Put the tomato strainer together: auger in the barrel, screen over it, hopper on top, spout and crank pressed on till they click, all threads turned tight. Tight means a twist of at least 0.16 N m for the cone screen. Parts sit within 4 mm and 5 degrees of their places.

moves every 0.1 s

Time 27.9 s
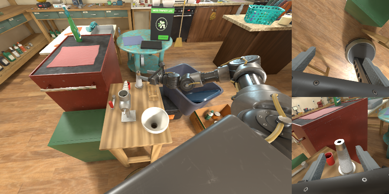C550 R497616400422523559560501580069e604569345 L358567249500600500588500548110e374486188 E472550

R498500498501499501500
hold
hold
R497509503
R493518506
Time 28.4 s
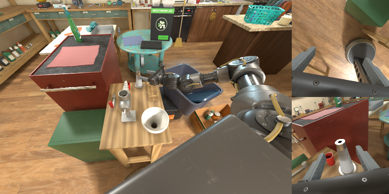C549 R496617401422522558560500580069e603570346 L359567249500600500588500548110e374486188 E472550

R489528508
R487530510
R485529511
R483523513
R481518513
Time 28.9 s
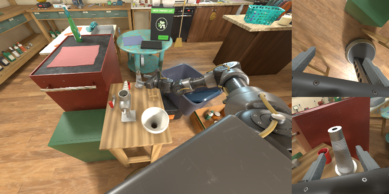C550 R489630406421522558559500581069e592579349 L359567249500600500588500548110e374486188 E472550

R481514514
R480511515
R482510514
R488507508
hold
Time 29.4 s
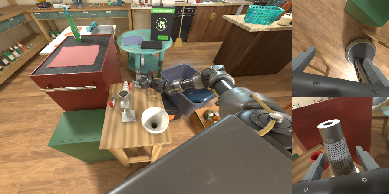C550 R480636412421522558559500580069e582584351 L359567249500600500588500548110e374486188 E472550

hold
hold
hold
R500499500500500500460
R500500500500500500460
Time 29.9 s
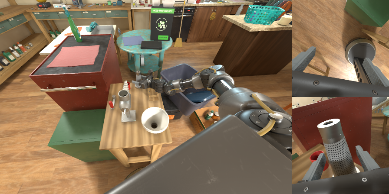C549 R480636412422522558560500580065e582584351 L359567249500600500588500548110e374486188 E472550

R500500500500500500460
R500500500500500500460
R500500500500500500490
R500500500500500500490
R500498500500500500490
R500491500
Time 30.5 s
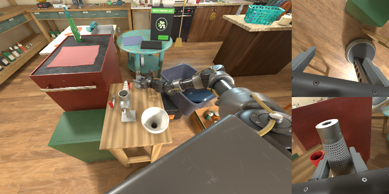C549 R480636412422522558560500580042e582584351 L359567249500600500588500548110e374486188 E472550

R500482500
R499474499497498501500
R496472497492496503500
R490476495482492507500
R486482492474488510500
